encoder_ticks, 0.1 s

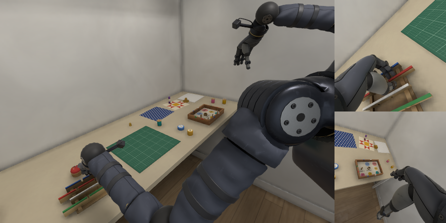R joints 113 10 -87 82 -103 88 -108, 577 40 402, 0 0 -100, 100 0 0, 96, tips 15 -12 123, 21 106 124, 4 106 125, -13 107 122, -28 104 102. L joints -13 37 52 85 38 -65 -6, 331 721 33, 4 4 -100, -77 -63 -6, 12, tips 15 -33 125, 24 -60 125, 6 -60 126, -10 -40 66, -21 -39 60. Torso joints 709. Base. Camera -184 430 542, 91 -3 -42, -6 -100 -6
3336,2163,1052,2981,871,3051,817,96,15,-12,123,21,106,124,4,106,125,-13,107,122,-28,104,102,1903,2468,2645,3012,2476,1312,1975,12,15,-33,125,24,-60,125,6,-60,126,-10,-40,66,-21,-39,60,709,0,0,2048

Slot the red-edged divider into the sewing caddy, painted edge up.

3336,2163,1052,2981,871,3051,817,96,15,-12,123,21,106,124,4,106,125,-13,107,122,-28,104,102,1903,2468,2645,3012,2476,1311,1975,12,15,-34,125,24,-60,125,6,-60,126,-10,-40,66,-21,-39,60,709,0,0,2048
